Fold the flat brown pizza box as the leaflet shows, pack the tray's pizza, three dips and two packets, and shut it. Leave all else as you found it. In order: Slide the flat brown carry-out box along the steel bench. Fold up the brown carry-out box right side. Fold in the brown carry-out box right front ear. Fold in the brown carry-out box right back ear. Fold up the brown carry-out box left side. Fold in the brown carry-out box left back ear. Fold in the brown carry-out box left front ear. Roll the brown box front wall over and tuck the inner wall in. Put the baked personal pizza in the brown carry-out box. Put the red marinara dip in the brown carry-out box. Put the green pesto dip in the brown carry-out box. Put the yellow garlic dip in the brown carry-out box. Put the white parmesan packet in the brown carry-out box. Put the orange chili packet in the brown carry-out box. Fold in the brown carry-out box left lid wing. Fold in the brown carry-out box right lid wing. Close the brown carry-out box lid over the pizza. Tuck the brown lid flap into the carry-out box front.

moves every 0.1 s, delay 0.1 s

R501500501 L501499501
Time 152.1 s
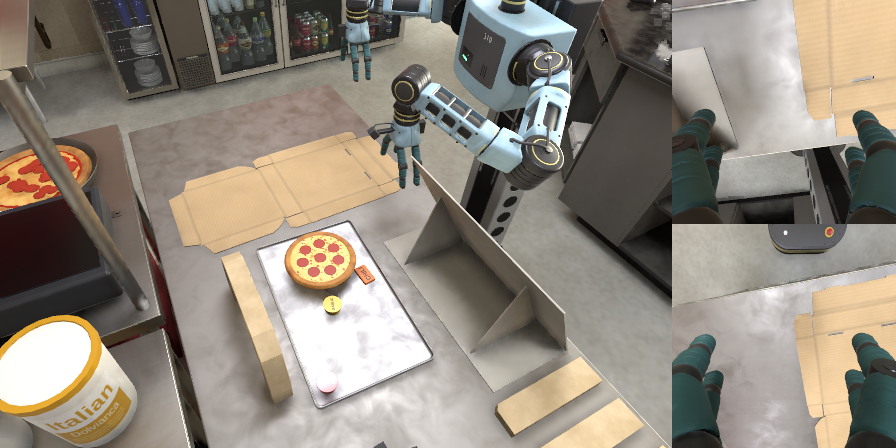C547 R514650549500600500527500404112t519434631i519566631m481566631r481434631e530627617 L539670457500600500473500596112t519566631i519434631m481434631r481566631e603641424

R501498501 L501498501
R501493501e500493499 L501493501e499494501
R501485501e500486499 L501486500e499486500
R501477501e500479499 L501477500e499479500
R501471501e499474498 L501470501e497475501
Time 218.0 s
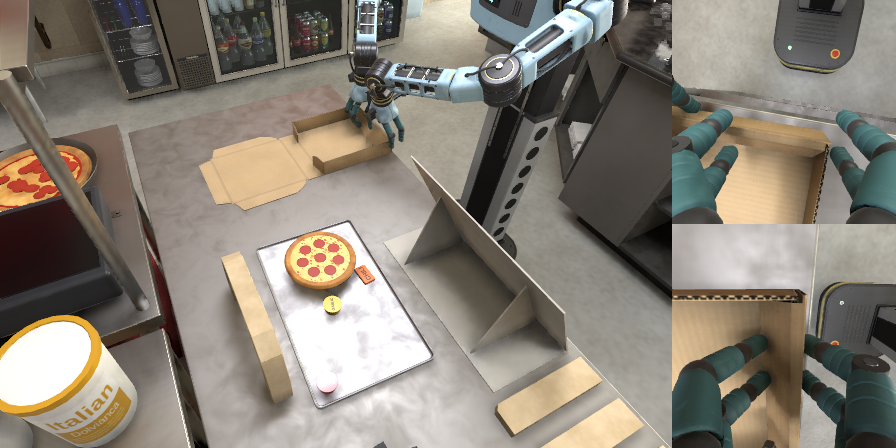C547 R521698551500600500589500545022t519480630i519518630m481518630r481481630e534609619 L538690523518596523556509418087t519552631i519449631m481449631r481552631e594622474

R502502501t500506498i500489496m500489496r500512496 L504489492500500503500
R503502501t500506498i500490496m500489496r500513495 L504490487500498510500
R503502500t500506498i500490496m500489496r500514495 L503495483499497518500e522499465
R503502500t500507497m500489496r500515494 L502500481499496524500e529501461
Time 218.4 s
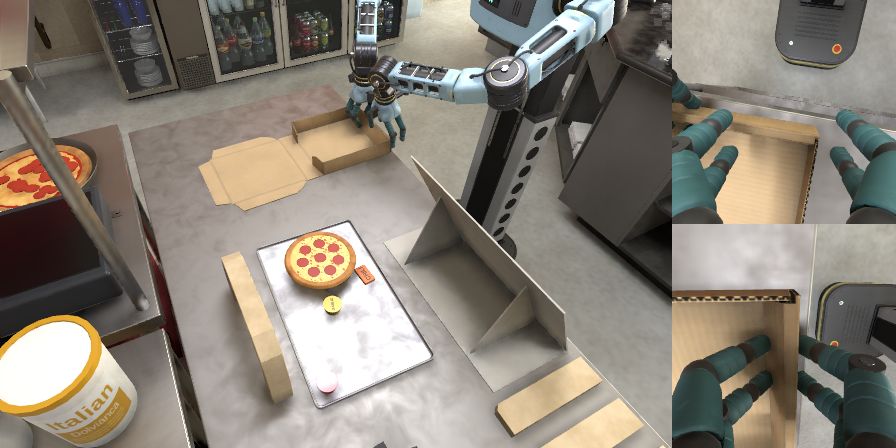C547 R522698552500600500589500545016t519482629i519515628m481515629r481483629e534609619 L538688520511597523556513418087t519552631i519449631m481449631r481552631e596621470

R502503500t500508497i500489496m500488495r500516493 L502502481500496525500
Ri500488496m500487495r500517493 L501502487500497519500
Rt500509497i500487495m500486494r500518492 L501501493
Ri500486494m500485494r500519492
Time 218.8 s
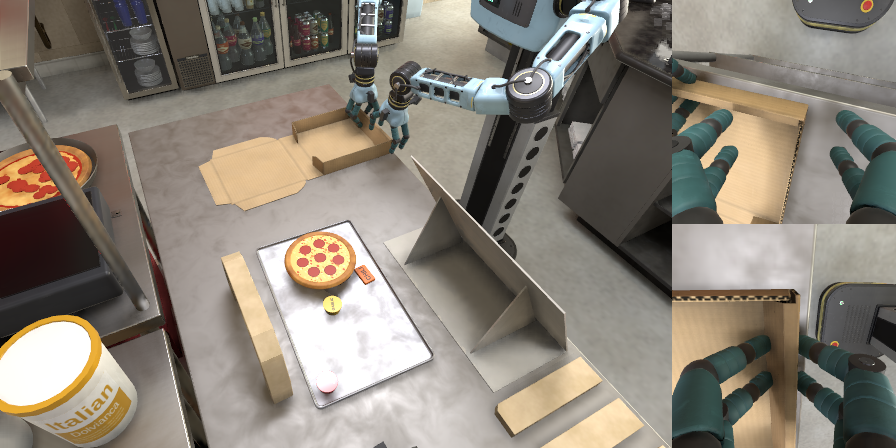C547 R522698551500600500589500545016t519483629i519514628m481514628r481483629e534610619 L538688514485596522554527421087t519552631i519449631m481449631r481552631e606622457

Rt500510496i500485493m500484493r500520491
Rt500511496i500484493m500483492r500521490
Rt500512495i500483492m500481491r500522489
Ri500482492m500480491r500523489 L500501501
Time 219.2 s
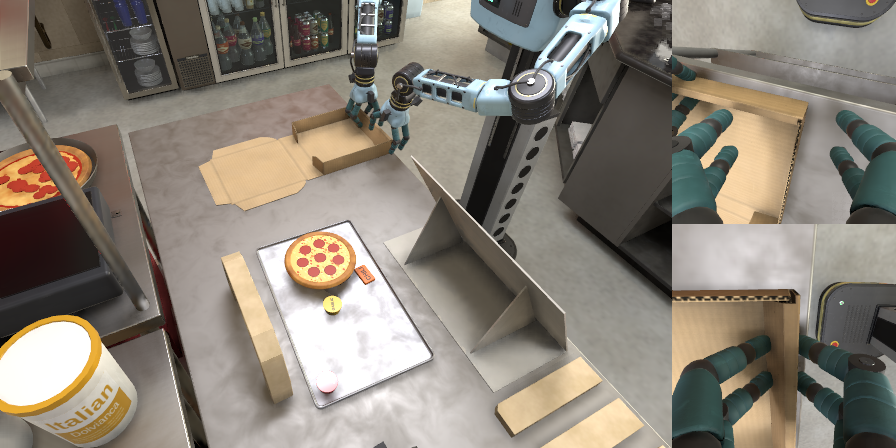C547 R522698551500600500589500545015t519483628i519514628m481514628r481483629e534610619 L538689514484596522554527421087t519552631i519449631m481449631r481552631e606622456

Rt500513495i500480491m500479490r500524488 L498503503
Ri500479490m500478489r500525487 L497508503500499500500
Rt500514494i500478489r500526486 L498512502
Rt500515494i500477489m500476488r500527486 L500515501
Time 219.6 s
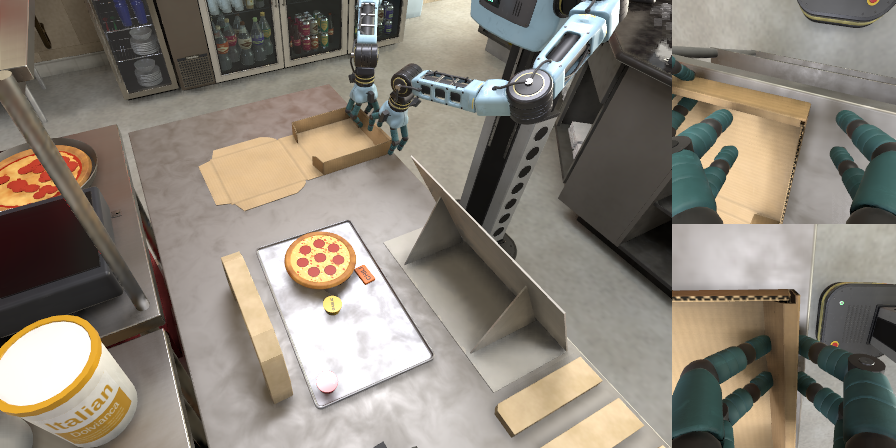C547 R522698551500600500589500545014t519483628i519514628m481514628r481484629e534610619 L537690515484596522555527421087t519552631i519449631m481449631r481552631e606622457

Rt500516493i500476488m500475487r500528485 L501517500
Ri500475487m500474486r500529484 L501514500
Rt500517492i500475486r500530483 L501512500
Rt500518492i500474486m500473485r500531482
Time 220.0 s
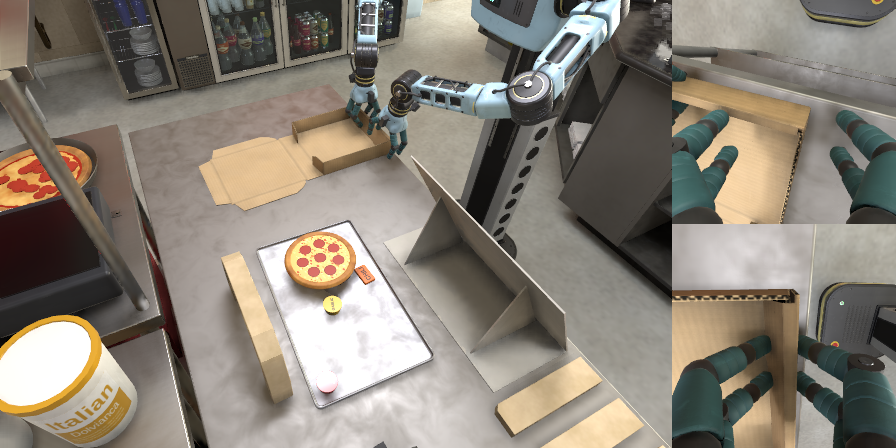C547 R522698551499600500590501545014t519483628i519514628m481514628r481484629e534610619 L537694515483596524555530422091t519552631i519445629m481449631r481552631e607624458

Ri500473485m500472484r500532481 Li500505502
Rt500519491i500472484m500471483r500533480 Li500506503
Rt500520491i500471483m500470482r500534479 Li500507503
R502502500t500520490i500470482m500469481r500535478 L500505502i500508504
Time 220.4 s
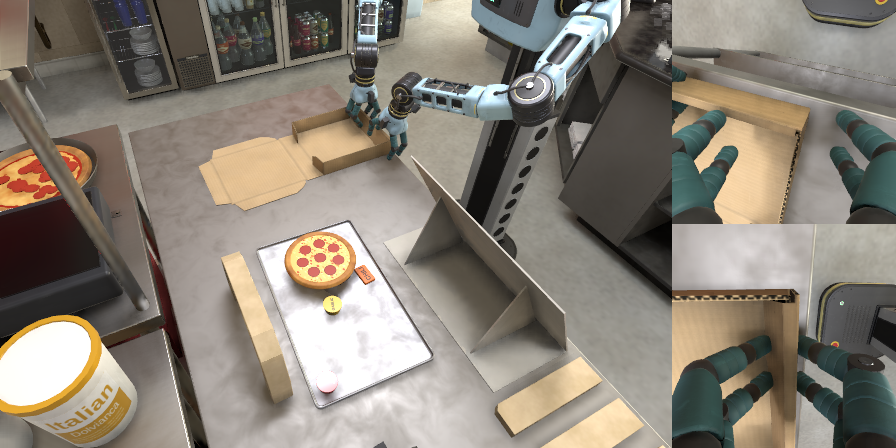C547 R522698551499600500589501545014t519484628i519513628m481514628r481484629e534610619 L537694515483595526554531422092t519552631i519444629m481449631r481552631e607625458

L500499503494500497500i500509504
R502500500t500522489i500469480m500468479r500536476 L499491504492500495500i500510504
R502499500i500468479m500467478r500537475 L499484504i500510503
R502498500t500523488i500467478m500466477r500538474 L500481502495500498500i500509502
R501496500i500466477m500466476 L501484501
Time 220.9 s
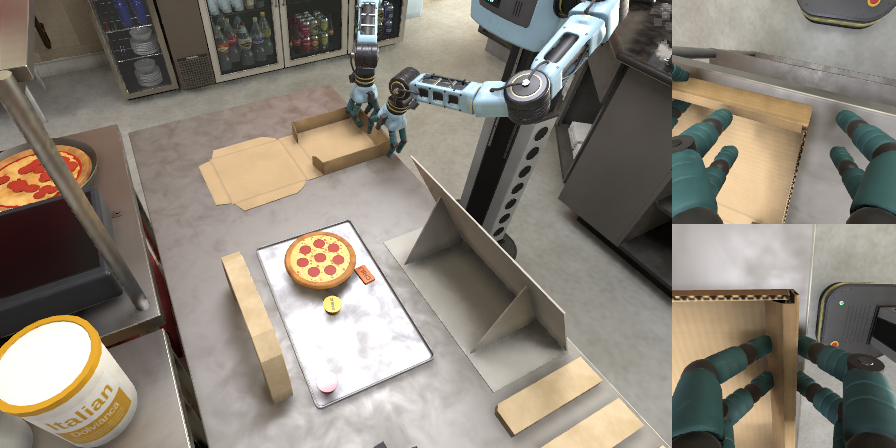C547 R522698552500600500590500545008t519487627i519511627m481511627r481488627e534610619 L536691515486597521555525421085t519552631i519451633m481449631r481552631e604623459

R502495500t500517491i500473482m500471480r500531478 L503490500499500500500i500501500
R502495500 Li500496498
R501496500i500473481r500531477 Li500494498
hold
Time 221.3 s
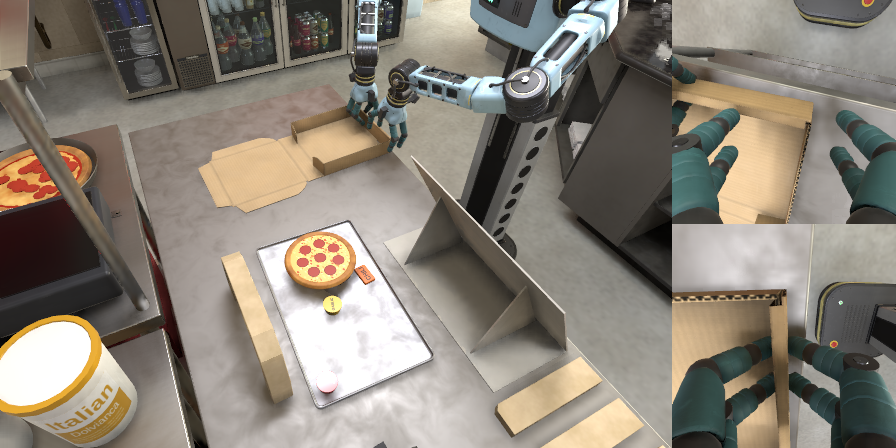C547 R522697552500600500590500545003t519489626i519508626m481509626r481490627e534609620 L536688515486597520555524420082t519552631i519454633m481449631r481552631e604622459

hold
hold
hold
R501502500 L501503499502499501500
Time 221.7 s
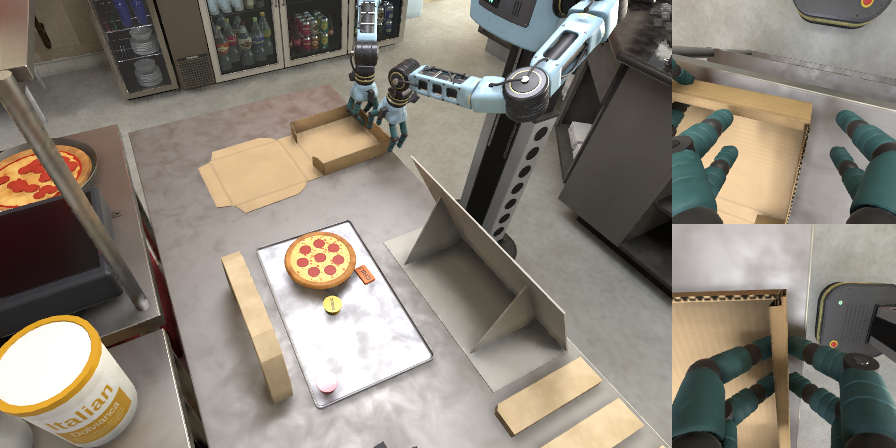C547 R522697551500600500590500545003t519489626i519508626m481509626r481490627e534609620 L536688515486597520555524420087t519552631i519449631m481449631r481552631e604622459

R501504500 L501507498503498502500
R501504500 L501512498503498502500
R502503500 L501516498
R502502500 L501518499
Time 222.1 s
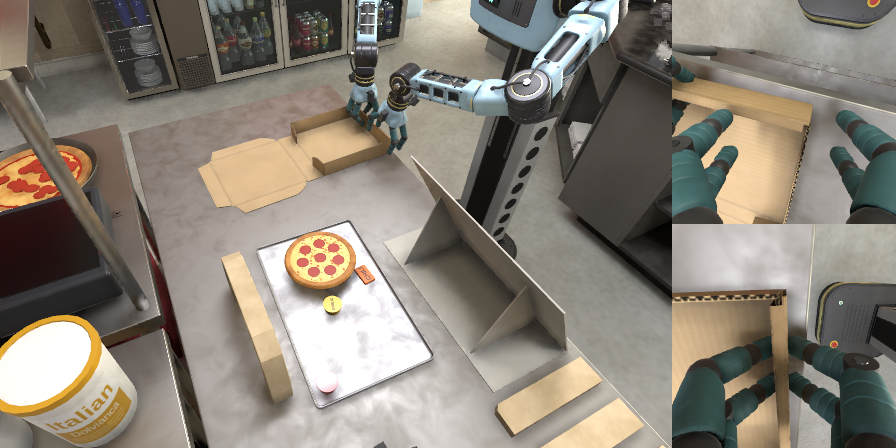C547 R522698551500600500590500544003t519489626i519508626m481509626r481490627e534610619 L536691515485596522556527422087t519552631i519449631m481449631r481552631e606623458

R501502500 L501518500
R501500500 L502515500
hold
Li500506502
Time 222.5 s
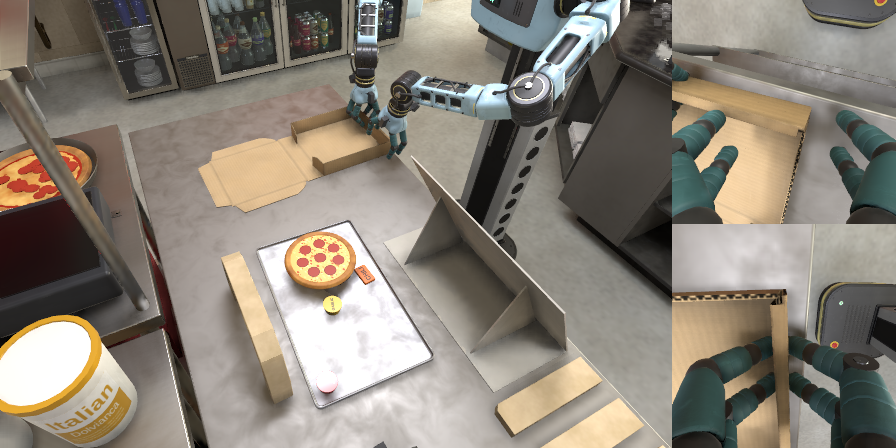C547 R522699552500600500590500544003t519489626i519508626m481509626r481490627e534610619 L536694515483595525556530423093t519552631i519442629m481449631r481552631e607625458

Li500509503
R500499500 Li500510503
L503500501498500500500i500509502
hold
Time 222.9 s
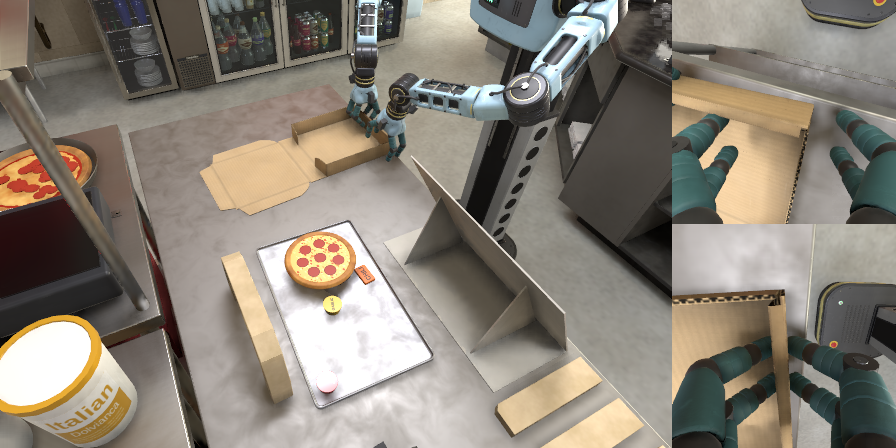C547 R522699552500600500589500545003t518489626i519508626m481509627r481491627e534610619 L536696515484596523557528423089t519552631i519447631m481449631r481552631e606625459

Li500508501
hold
L502496500
L501489500
L502483500
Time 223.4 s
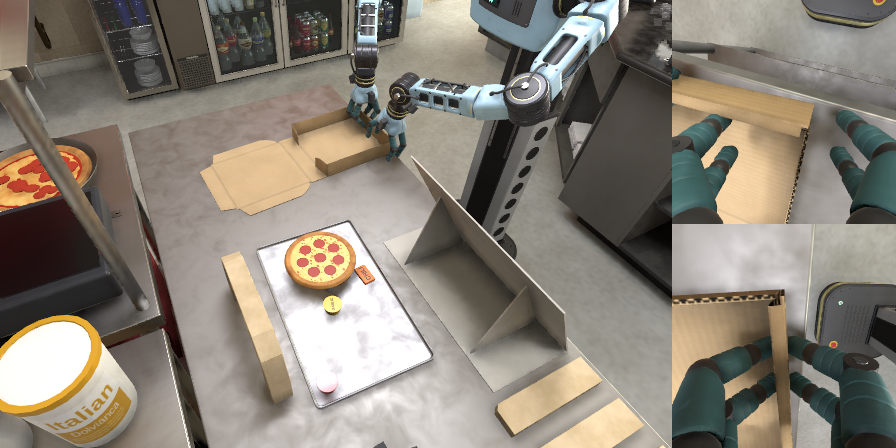C547 R522699552500600500589500545003t518489626i519508626m481509627r481491627e534610619 L536696515484596522557528423086t519552631i519450632m481449631r481552631e606625459

Ri500473482m500469478 L504481501
L505485502i500501500e499492495
L505491502i500499500
L504496502i500496499
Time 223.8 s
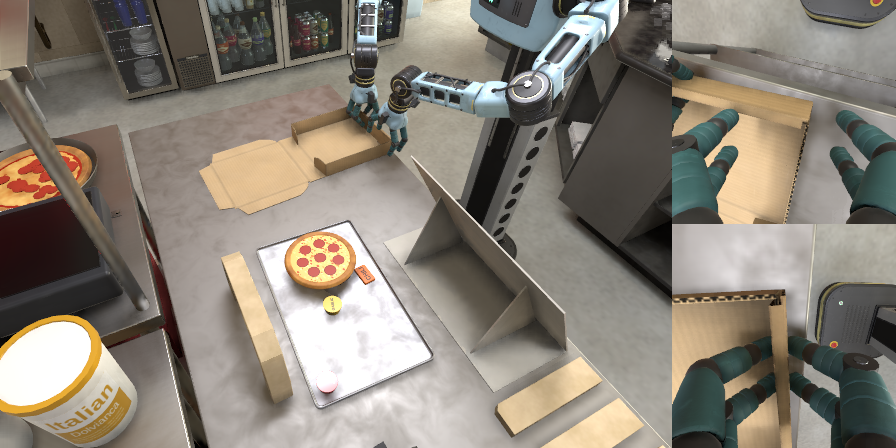C547 R522699552500600500589500545003t518489626i519508626m481509627r481491627e534610619 L537691515484596522557527422082t519552631i519454632m481449631r481552631e606623458

Li500495499
hold
L501500500
hold
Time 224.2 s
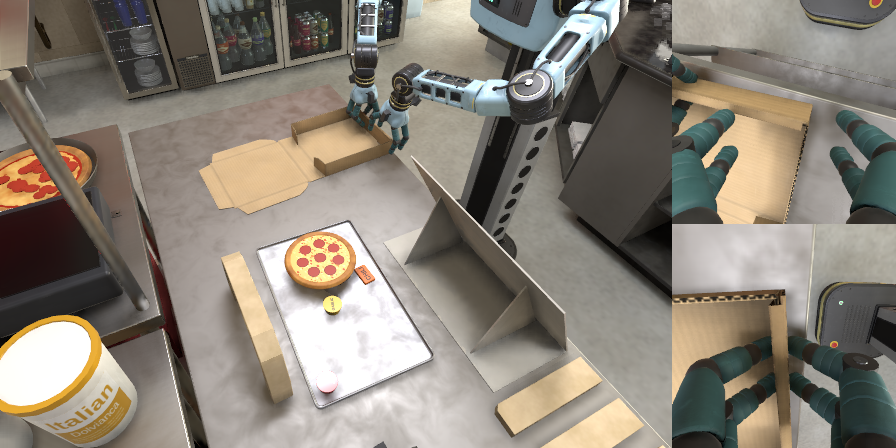C547 R522699552500600500589500545003t519489626i519508626m481509627r481491627e534610619 L537690515484596522557527422086t519552631i519450631m481449631r481552631e606623457

Li500499500
hold
L501503500
L501507500
L501511500
L501512500
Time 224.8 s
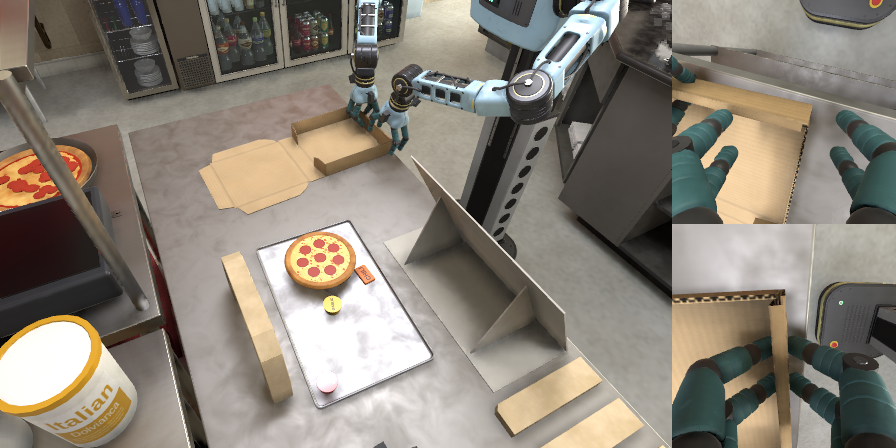C547 R522699552500600500589500545003t519489626i519508626m481509627r481491627e534610619 L537691515484596522557527422087t519552631i519449631m481449631r481552631e606623458

L501512500
L501513500
L501513500
Li500504502
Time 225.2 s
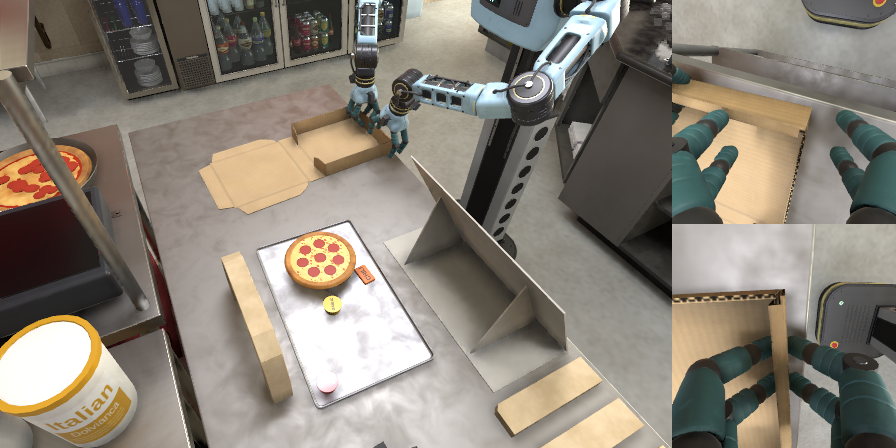C547 R522699552500600500590500545003t519489626i519508626m481509627r481490627e534610619 L537693515483596524556529423091t519552631i519445630m481449631r481552631e607624458

Li500506503
Li500508503
Li500509504
Li500511504
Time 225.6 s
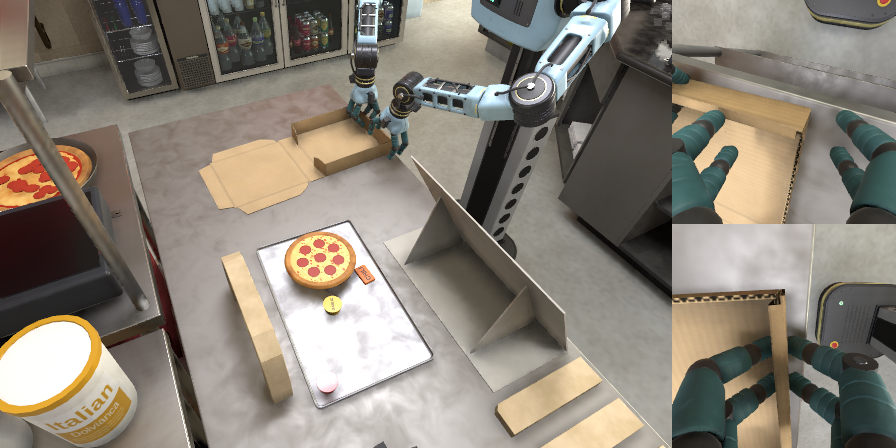C547 R522699552500600500590500545003t519489627i519508626m481509627r481490627e534610619 L537694515482595526556532423093t519552631i519443629m481449631r481552631e608625458

Rt500509496i500486492m500483491r500518490 Li500512504
Rt500501500i500500499m500500499r500501500 L501510502i500512504
Rt500498500i500502500m500502500r500498500 L501511502i500513504
Rt500497500i500503501m500504501r500497500 L501511502i500514504
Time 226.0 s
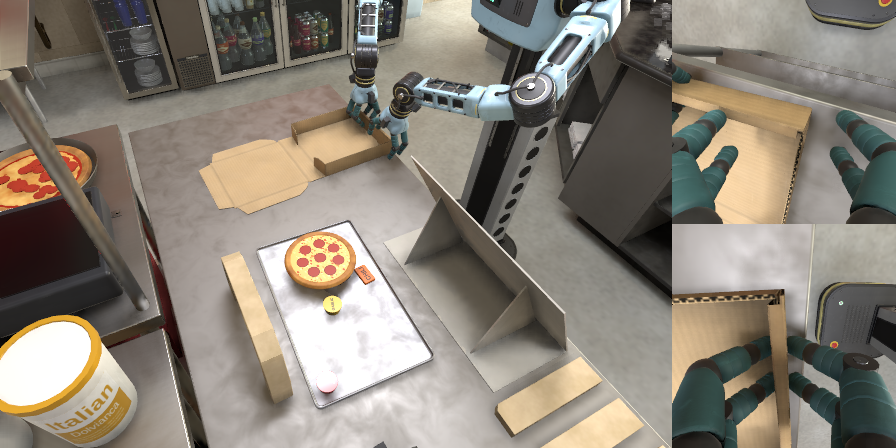C547 R522699552500600500590500545006t519487627i519509627m481511627r481488628e534610619 L537694515482595526556532423092t519552631i519444630m481449631r481552631e608625458

R500498500i500502500m500502500 L501511502i500515504
L501511502i500516504
Ri500501500m500501500r500500499 Li500517504
L501511502i500518504
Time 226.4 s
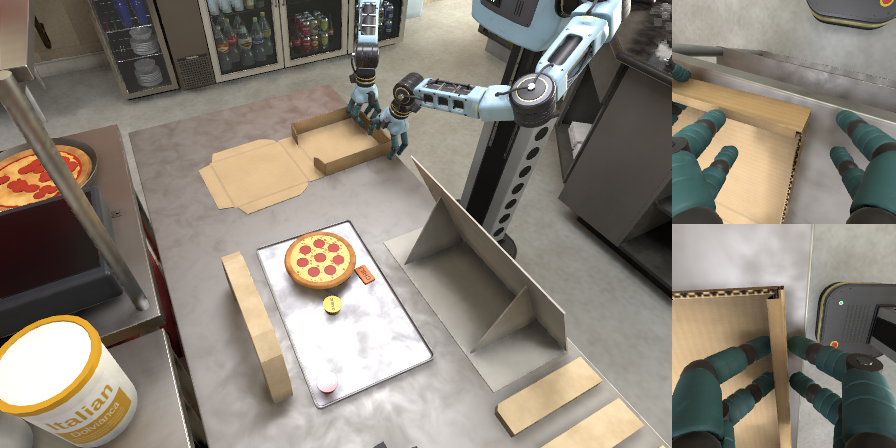C547 R522698551500600500590500544010t519485627i519511627m481513627r481486628e534610619 L537694515482595527556532424093t519552631i519443630m481449631r481552631e608625458

Li500520504
hold
R500499501 Li500522503
Li500523503
Li500524503
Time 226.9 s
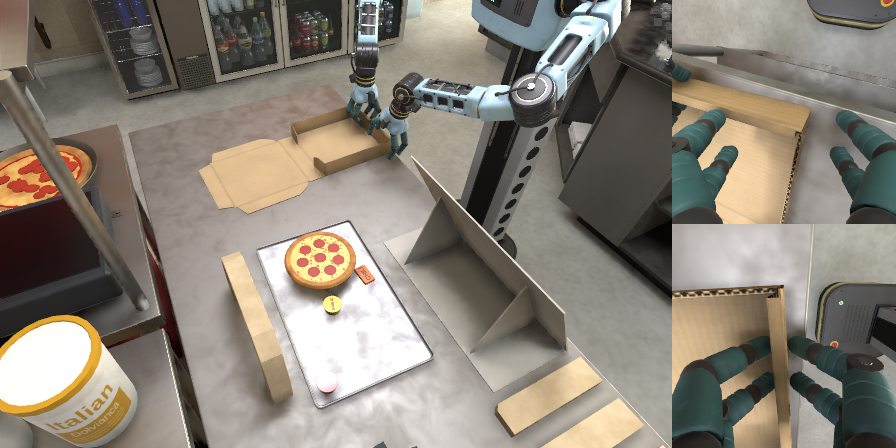C547 R522698551500600500590500544011t519485627i519511627m481513627r481486627e534610619 L537694515482595527556533424093t519552631i519443630m481449631r481552631e608625458

Li500524503
Li500525503
Li500526503
Li500527503
hold
R499501501t500501499 Li500528502
Li500529502
R499501501 Li500530502
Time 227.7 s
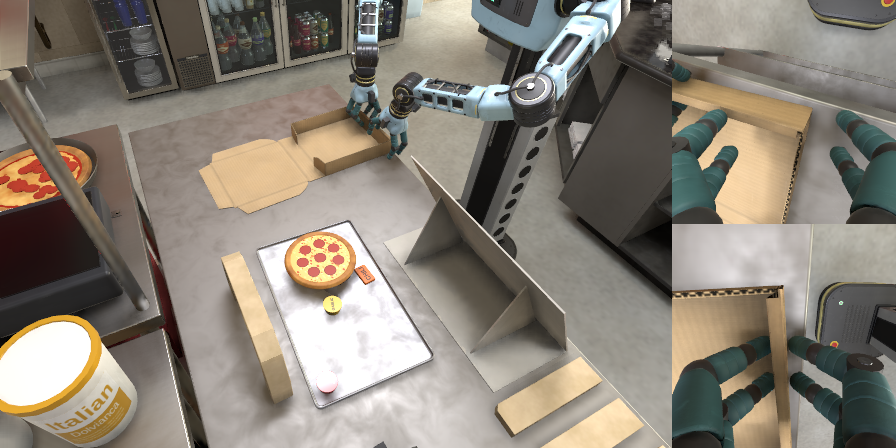C547 R522698552500600500590500544010t519485627i519511627m481513627r481486627e534610619 L537694516482594527556533424091t519552631i519444630m481449631r481552631e608625458

Li500530502
Li500531502
hold
Li500532501
Rt500493502i500509502m500508502r500493502 Li500533501
Rt500484504i500515503m500514503r500487503
R500499500t500484504i500516503m500515503r500486503 Li500533501
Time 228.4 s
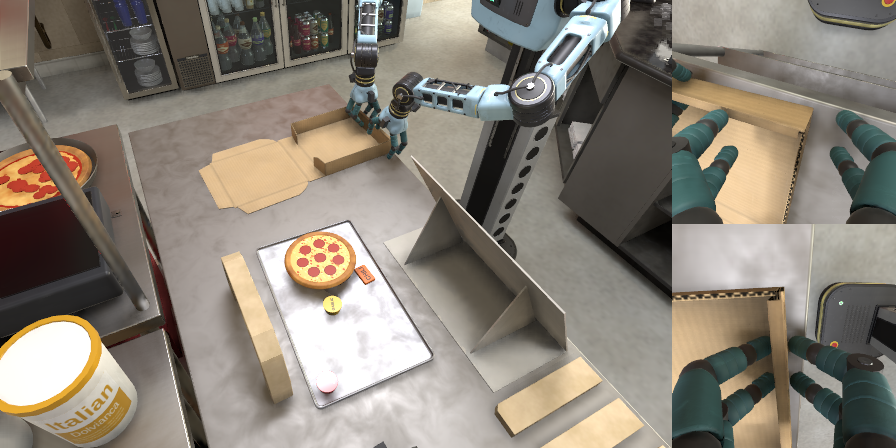C547 R522698552500600500590500544016t519482627i519514628m481516628r481484628e534610619 L537694516482594527556533424090t519552631i519446630m481449631r481552631e607625458

Rt500490502i500513502m500512502r500489502 Li500534501
R500498500t500497501i500508502r500493502
Ri500505501m500504501 Li500535501
R500498500r500497501
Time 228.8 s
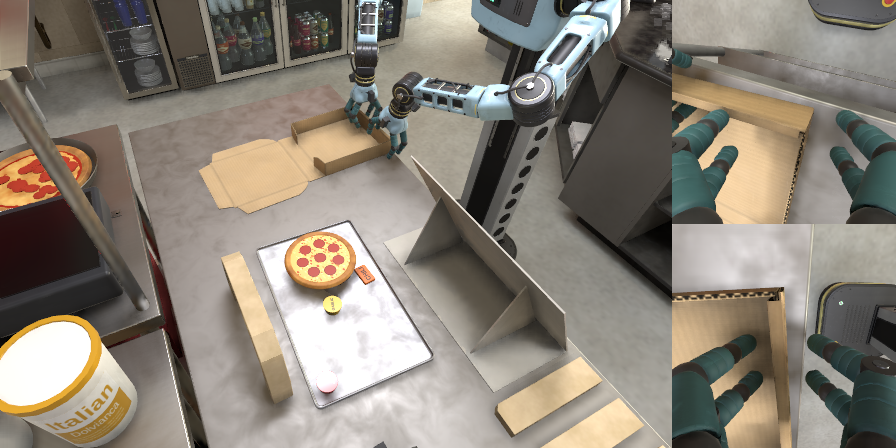C547 R522698552500600500590500544043t519469630i519528630m481529630r481472630e534609619 L537694516482594527556533424090t519552631i519446630m481449631r481552631e607625458

Li500536501
Rt500499500m500501500
hold
Li500536500
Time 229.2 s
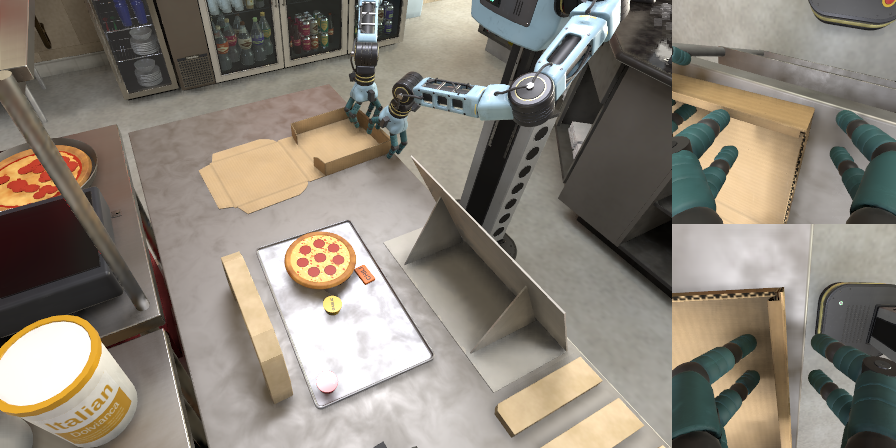C547 R522698552500600500590500544046t519469631i519531631m481531631r481469631e534609620 L537694516481594527556533424089t519552631i519447631m481449631r481552631e607625458

Li500537500
hold
R500497499 L503507499493500496500
R500492499 L502497500490500494500i500538500
R500484500 L502487501489501493500
R500476500 L502480501
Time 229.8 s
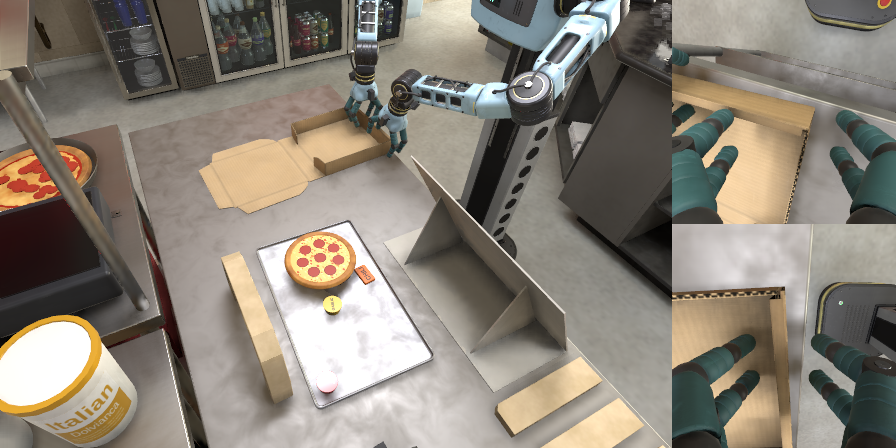C547 R522695552500600500590500544046t519469631i519531631m481531631r481469631e534608620 L536692516485596523557528423080t519552631i519456633m481449631r481552631e605624459

R501466500500501500500 L507475494495502498500i500528498
R502457500 L513470484499503501500i500512498
R504456504501504500500 L522469472500510503500i500481501
R506462509501509500500 L530473463498521502500i500470500
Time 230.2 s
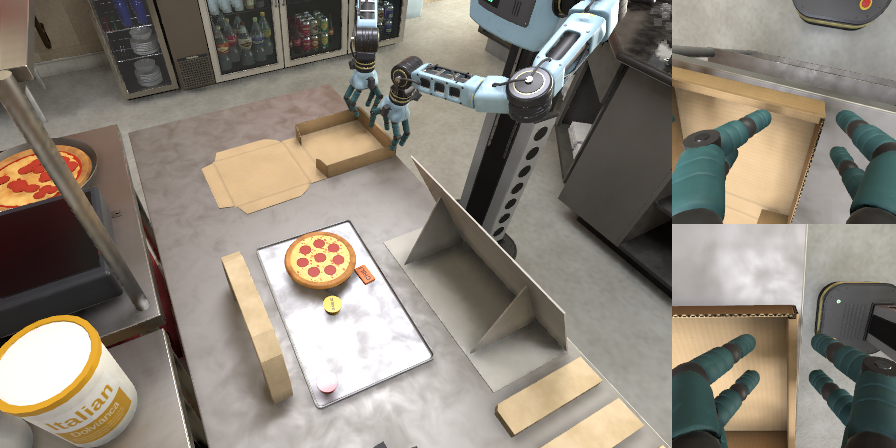C547 R522683552500600499590501543046t519469631i519531631m481531631r481469631e534603624 L539683512486597521554525420057t519552631i519479632m481449631r481552631e607620454

R508471514501514500500 L536479458494531501500i500470500
R508477517500517499500 L539483456491538500500i500481498e526476470
R509480519500518499500 L541485455490541499500
R509481519500518499500 L542486455490542498500
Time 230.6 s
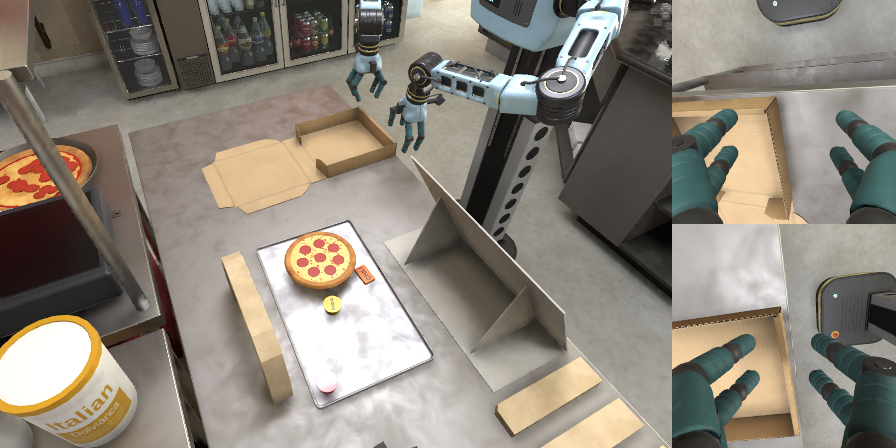C547 R524675556500600500596500529046t519469631i519531631m481531631r481469631e535601629 L549677500490598518525520405084t519552631i519451632m481449631r481552631e614615445

R509481519500518500500e506489519 L543486455490543498500
R509481519501519500500 L544486455489543498500i500499500
R509482519501519500500 L544486455489543499500
R510482520501519499500 L544486455489543499500
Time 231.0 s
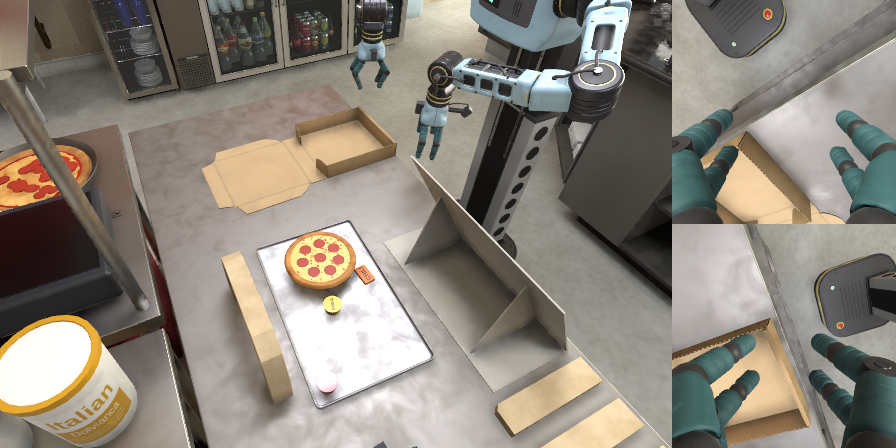C547 R527669563499600500600501509046t519469631i519531631m481531631r481469631e537597636 L563673484497600509478508403087t519552631i519449631m481449631r481552631e625607437

R508485517500515499500 L536489463491536499500
L523493477494523498500
R503496505500504500500
hold
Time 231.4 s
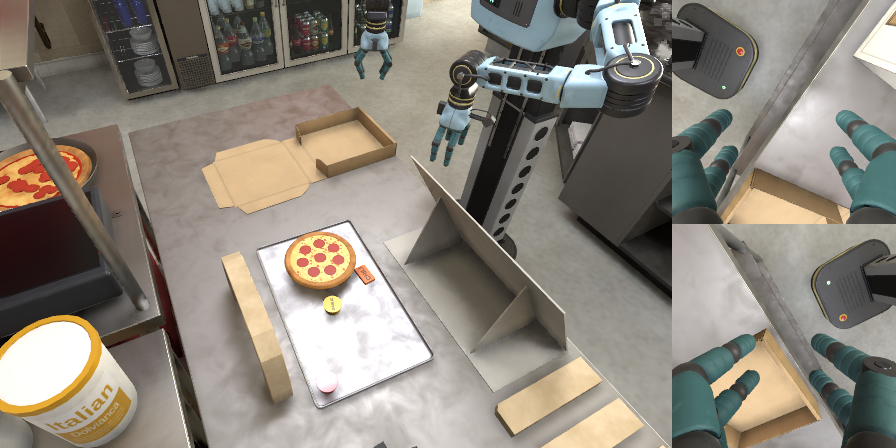C547 R529664567500600500600500493046t519469631i519531631m481531631r481469631e540595642 L573669473500600500444500417087t519552631i519448631m481449631r481552631e637602432

hold
hold
hold
hold
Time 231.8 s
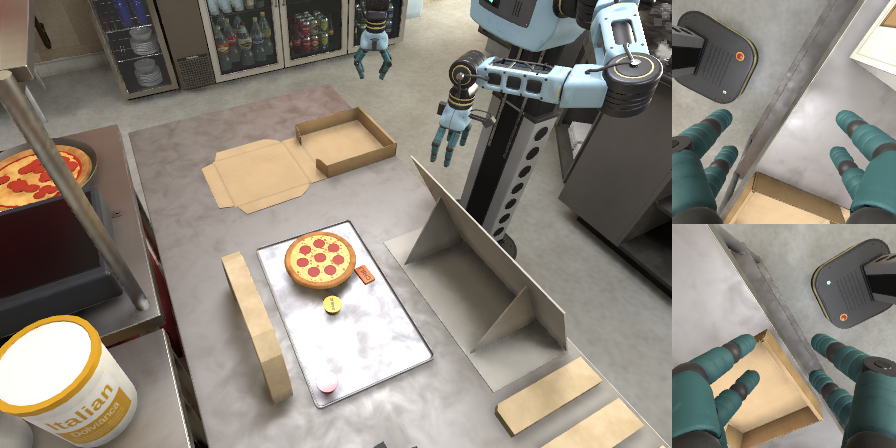C547 R529664567500600500600500492046t519469631i519531631m481531631r481469631e540595642 L573669473500600500443500418087t519552631i519448631m481449631r481552631e637602432

R502499501 L502499501
R502499501
hold
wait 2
B506494500
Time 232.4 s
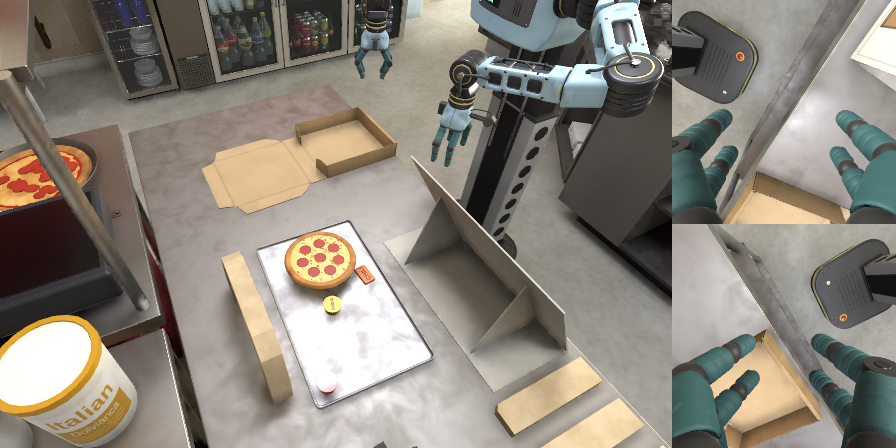C547 R529664567500600500600500492046t519469631i519531631m481531631r481469631e540595642 L573669473500600500443500418087t519552631i519448631m481449631r481552631e637602432

B517485500
R498501501 B528475501
B536468501
B541463501
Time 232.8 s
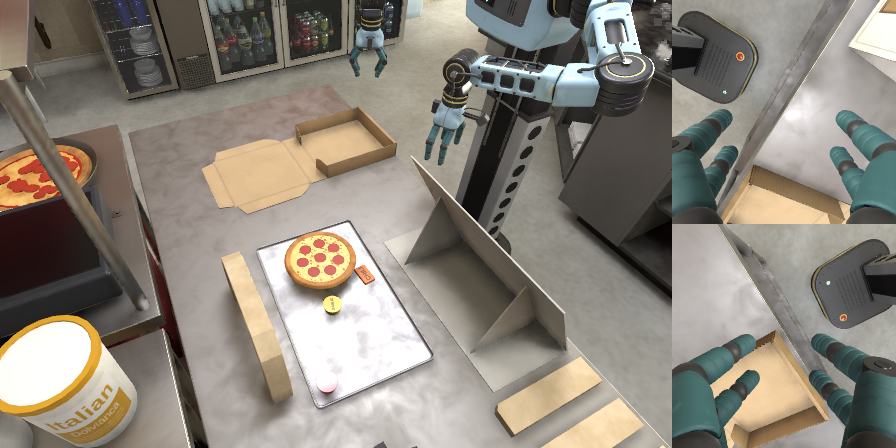C547 R520663570499600500600501493046t519469631i519531631m481531631r481469631e527595646 L564669475500600500444500417087t519552631i519448631m481449631r481552631e623602436

B543462501
B540465501
L505499500500500501500 B534470501
B524478500
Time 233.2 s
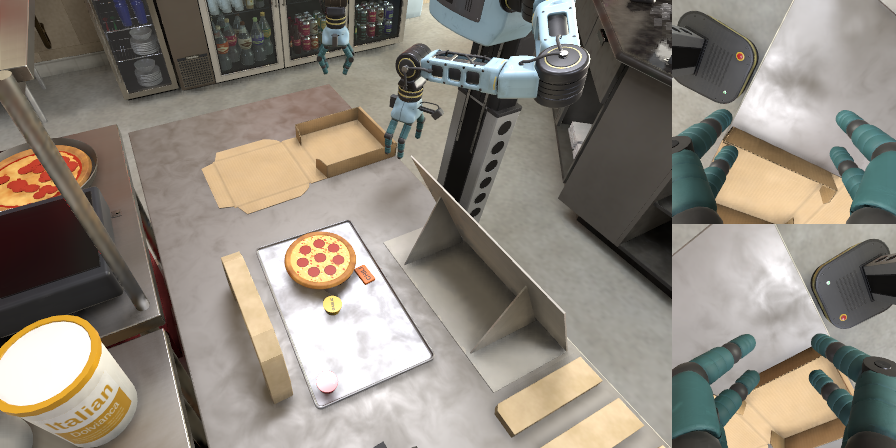C547 R495664577500600500600500493046t519469631i519531631m481531631r481469631e504595652 L539669482501600500444500417087t519552631i519448631m481449631r481552631e602602442

B513489500
L505499499
hold
hold
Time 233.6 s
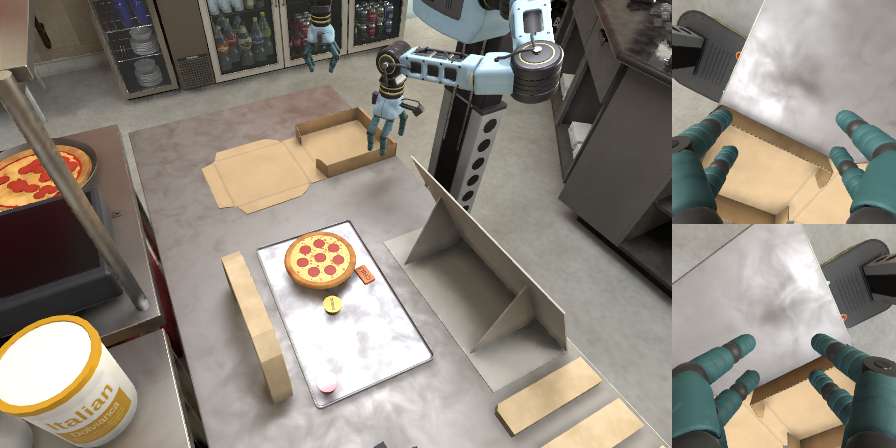C547 R489664579500600500600500493046t519469631i519531631m481531631r481469631e500595653 L533669484500600500444500417087t519552631i519448631m481449631r481552631e599601443

hold
hold
L494501492504485501500t500492500i500507500m500507500r500493500
L492502482508471502500t500487500i500512500m500512500r500488500
